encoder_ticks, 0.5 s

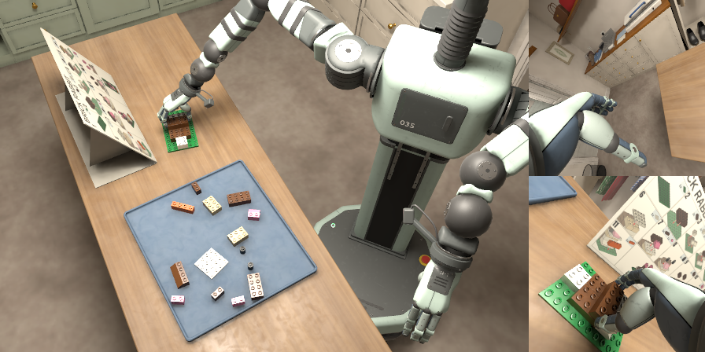R joints 73 122 52 89 2 3 -68, 123 -693 48, 1 0 -100, 63 -77 1, 57, tips 12 5 104, 20 75 105, 5 76 105, -9 36 47. L joints 152 4 31 93 32 -22 -2, 571 94 390, 0 0 -100, -100 0 0, 81, tips 13 10 103, 18 -89 104, 3 -89 105, -11 -90 102. Torso joints 794. Base. Camera 996 -12 1280, -53 -23 -82, -41 91 0
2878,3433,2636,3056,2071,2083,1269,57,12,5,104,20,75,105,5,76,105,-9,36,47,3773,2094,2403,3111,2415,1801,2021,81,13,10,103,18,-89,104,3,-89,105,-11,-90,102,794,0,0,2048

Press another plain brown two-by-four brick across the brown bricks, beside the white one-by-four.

2904,3414,2592,3031,2055,2079,1272,43,15,42,96,19,56,104,5,57,102,-9,35,48,3771,2089,2405,3105,2417,1796,2022,81,13,10,103,18,-89,104,3,-89,105,-11,-90,102,793,0,0,2048
